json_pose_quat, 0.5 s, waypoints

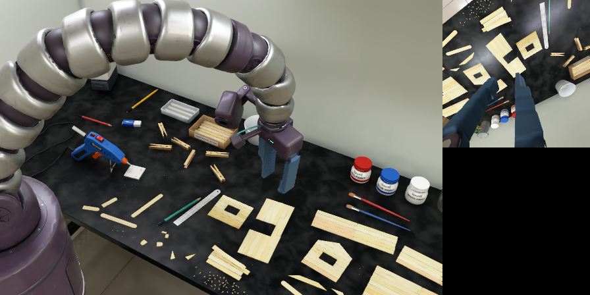R 629 86 954, 6 14 -99, -41 91 10, 47. Camera 303 -721 1807, 18 72 -67, 97 -25 0
{"arm": {"position": [0.629, 0.086, 0.954], "rotation": [0.046, -0.208, 0.975, 0.063], "gripper": 0.047}}

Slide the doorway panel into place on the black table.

{"arm": {"position": [0.673, 0.114, 0.813], "rotation": [0.146, -0.408, 0.896, 0.099], "gripper": 0.000}}
